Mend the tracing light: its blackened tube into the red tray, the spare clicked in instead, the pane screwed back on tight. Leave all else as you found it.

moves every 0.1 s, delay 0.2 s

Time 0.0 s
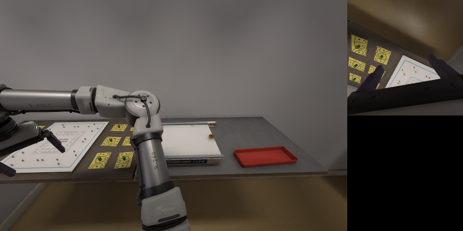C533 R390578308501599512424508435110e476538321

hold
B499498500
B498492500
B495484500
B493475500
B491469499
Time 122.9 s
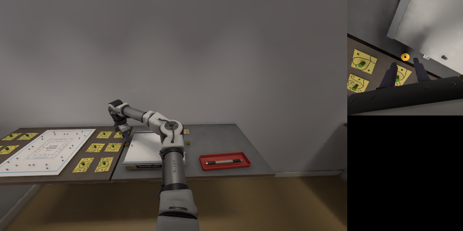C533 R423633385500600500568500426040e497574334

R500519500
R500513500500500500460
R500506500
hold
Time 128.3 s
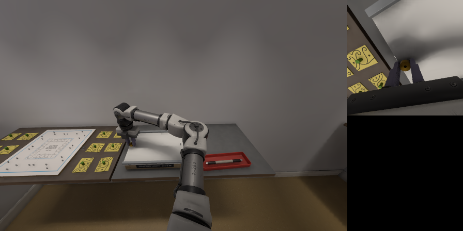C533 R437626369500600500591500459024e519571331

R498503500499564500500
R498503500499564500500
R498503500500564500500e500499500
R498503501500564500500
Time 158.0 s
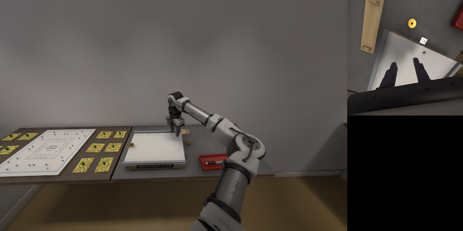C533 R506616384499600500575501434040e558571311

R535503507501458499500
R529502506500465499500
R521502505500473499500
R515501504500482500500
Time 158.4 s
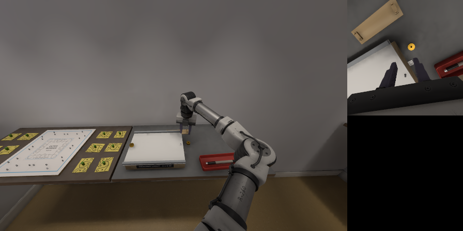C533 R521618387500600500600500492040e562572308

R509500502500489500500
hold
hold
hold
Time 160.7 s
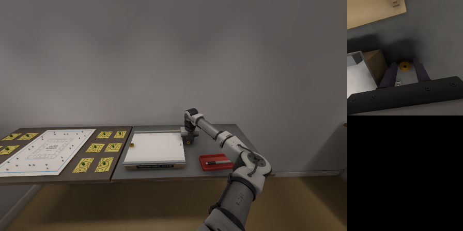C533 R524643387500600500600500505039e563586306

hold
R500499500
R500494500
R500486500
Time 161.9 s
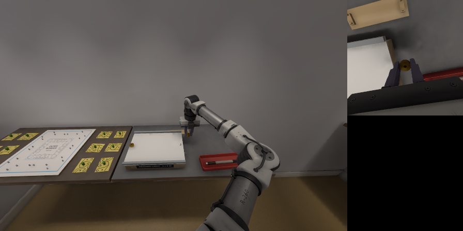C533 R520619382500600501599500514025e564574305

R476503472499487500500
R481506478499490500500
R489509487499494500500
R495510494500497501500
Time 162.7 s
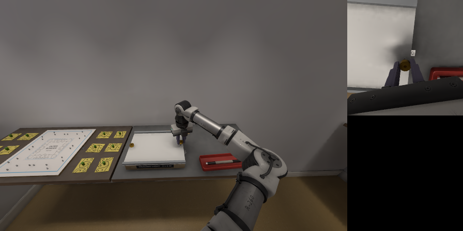C533 R510623371499600500595501532025e567577302

R499502501
R499503501
R499504501
R501504500
hold
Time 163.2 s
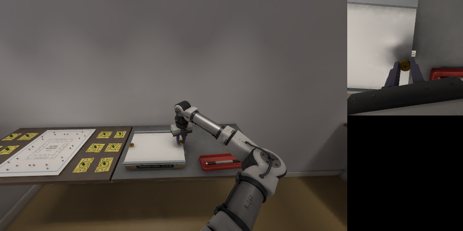C533 R510624371499600500595501532025e567578303

R502501498
R500500498
R499500499500500499500
R499501500
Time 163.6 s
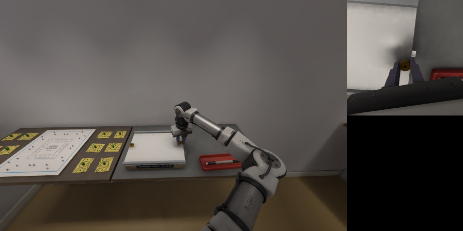C533 R510625371499600500595501531025e568578302

R499502501
R500504501
R501506500
hold
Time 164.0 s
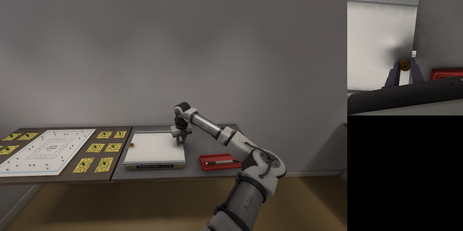C533 R510626371500600500595500532025e567578303

hold
R500503500500525500500
R500503500500550500500
R500503500500563500500
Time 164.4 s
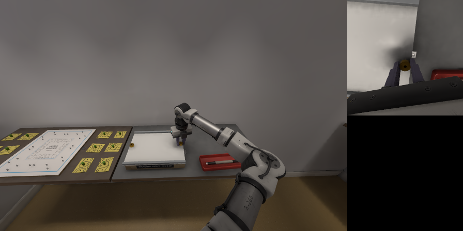C533 R510627371500600500596500529025e567579303

R500503500499564500500e500502500
R500503500499564500500
R500503500500564500500
R500503500500564500500
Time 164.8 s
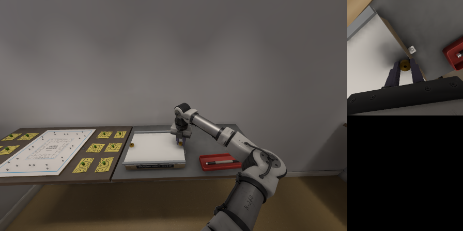C533 R510626371500600500584500446025e567578303

R499503500500564500500e501502500
R499503500500564500500
R499503500499564500500
R499503500499564500500e501502500
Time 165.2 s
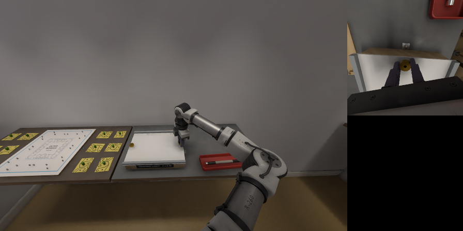C533 R510626371500600501510501401025e567578302

R499503501500564500500
R499503501500564500500
R499503501500564501500
R499503501500564501500e501503500
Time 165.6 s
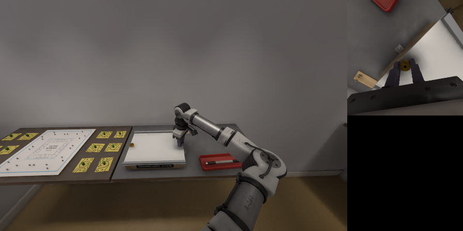C533 R510626371500600500429500430025e567578303

R500503501500564500500
R500503501500564500500
R500503501500564500500
R500503501500564500500e501504500
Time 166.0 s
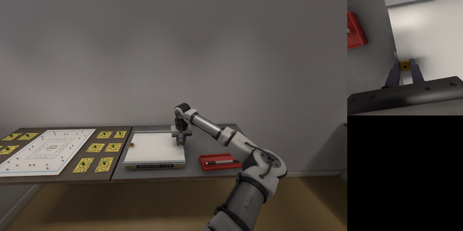C533 R510626371500600500401500512025e567578302

R500503501500564500500
R500503501500564500500
R500503501500564501500
R501503501500565501500
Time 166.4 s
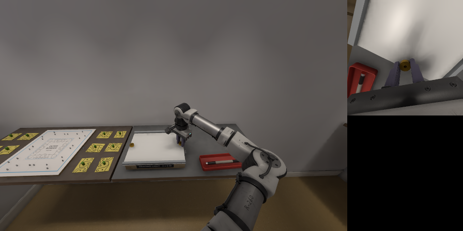C533 R510626371500600500457500590025e567578303

R501503501500561500510
R501503501500539500500
R501503500500516500500
hold
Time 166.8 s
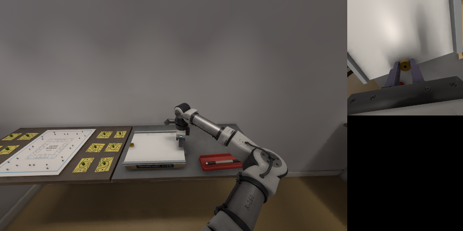C533 R510626371500600500529500596025e567577302

hold
hold
R499499500500496500500
R500500500500475500500e499504502
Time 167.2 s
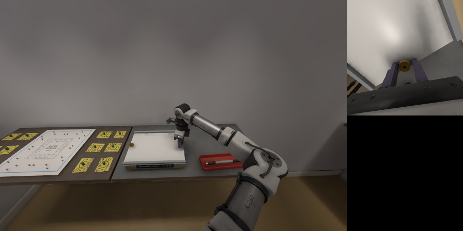C533 R510627371500600500535500594035e568577302

R500500500500452500500
R500500500500440500500
R500500500500437500500
R500500501500437500500
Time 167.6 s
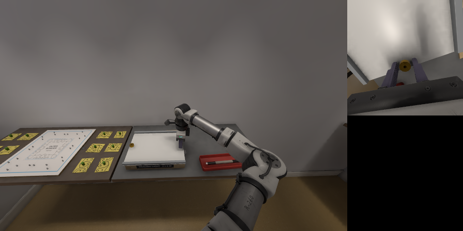C533 R510628371500600500491500600035e567578302

R500500501500437500500
R500499500501437500500e500503501
R500499500501436500500
R500500500500436500500
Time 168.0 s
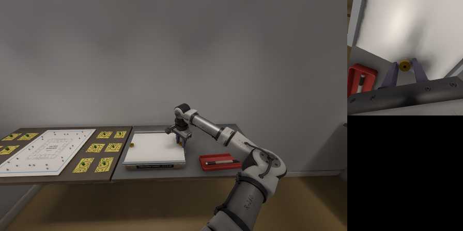C533 R510627371500600500411500546035e567578302

R500500500500437500500
R500500500500437500500
R500500500500437500500
R500500500500436500500
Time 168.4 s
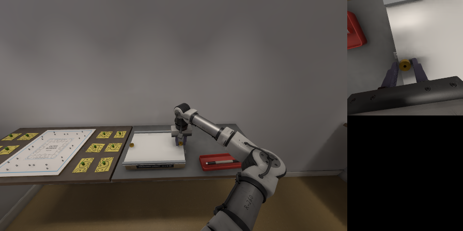C533 R510627371500600500405500470035e567578302

R500500500500436500500e500503501
R500500500500437500500
R500500500500437500500
R500500500500437500500
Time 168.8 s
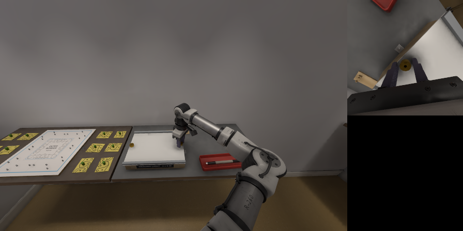C533 R510627371500600500465500406035e567578303

R500500500500437501500
R500500500500437501500
R501499500500437500500e501502500
R500499500501436500500
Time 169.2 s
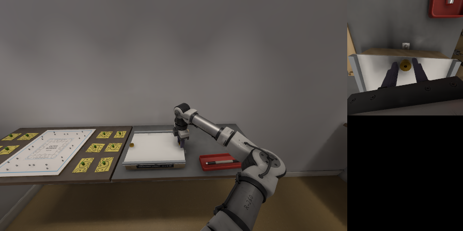C533 R510627371500600500551500414035e567578302

R500500500500436500500
R500500500500437500500
R500500500500441500465
R500500500500462500500
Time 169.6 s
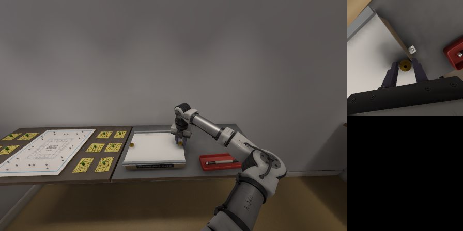C533 R510627371500600500599500487035e567578303

R500500500500484500500
hold
hold
hold
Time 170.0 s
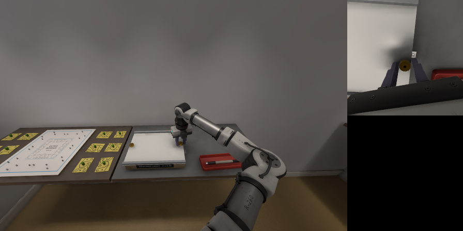C533 R510626371500600500595500532026e567578303

R500500500500505500500
R500500500500525500500e501503501
R500500500500548500500
R500500500500561500500
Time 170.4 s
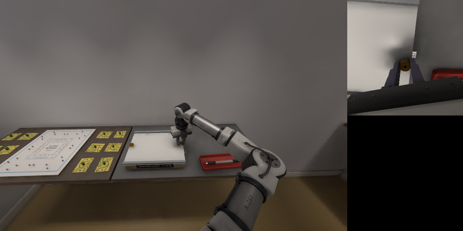C533 R510627371500600500598500519025e567578303

R500500500500563500500
R500500500500563500500e501500500
R500500500500563500500
R500500500500563500500
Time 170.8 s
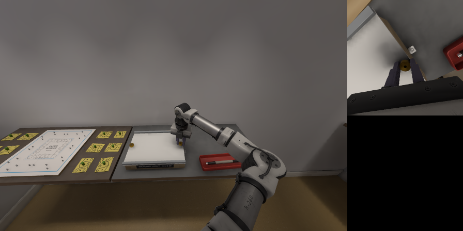C533 R510627371500600500584500446025e567578302

R499500500499563500500e500501502
R499500500499564500500
R499500501500564500500
R499500501500563500500
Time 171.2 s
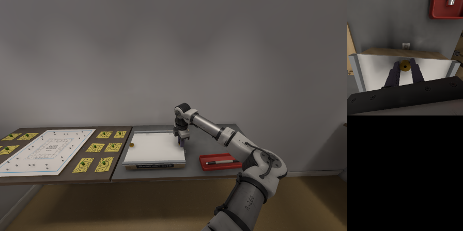C533 R510627371500600500510500401025e567579302

R499500501500563500500
R499500501500563500500e499502502
R499500501500564501500
R499500502500564501500
